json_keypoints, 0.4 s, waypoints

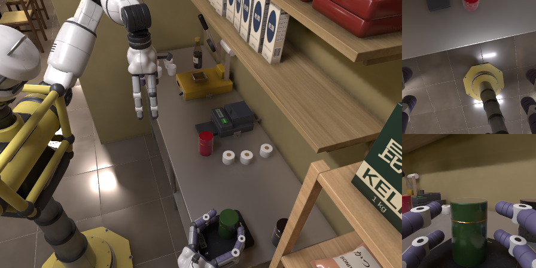R 835 -90 90, 50 86 12, 87 -50 0, 97, tips 30 -61 234, 29 61 234, -29 61 235, -29 -61 235. L 472 323 369, 0 0 -100, 20 -98 0, 202, tips 29 117 235, 29 -117 235, -29 -117 235, -29 117 235. Camera 801 -651 1123, -8 71 -70, 99 11 0
{"right": {"points": [775.6, -193.1, 75.1, 784.9, -60.9, 90.1, 885.8, -119.3, 89.6], "thumb": [29.8, -61.3, 234.1], "index": [29.5, 60.8, 234.4], "middle": [-29.5, 61.2, 234.7], "ring": [-29.5, -61.4, 234.7]}, "left": {"points": [472.1, 322.8, 489.2, 494.4, 214.1, 369.4, 449.9, 431.3, 369.1], "thumb": [29.5, 116.8, 234.5], "index": [29.5, -116.8, 234.5], "middle": [-29.5, -116.8, 234.5], "ring": [-29.5, 116.7, 234.6]}}

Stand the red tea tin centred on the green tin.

{"right": {"points": [709.3, -223.1, 83.6, 722.1, -92.4, 108.0, 821.9, -152.3, 95.2], "thumb": [29.8, -62.0, 234.1], "index": [29.5, 61.3, 234.4], "middle": [-29.5, 61.6, 234.7], "ring": [-29.5, -62.1, 234.7]}, "left": {"points": [471.7, 322.1, 489.6, 494.0, 213.4, 369.7, 449.5, 430.6, 369.6]}}
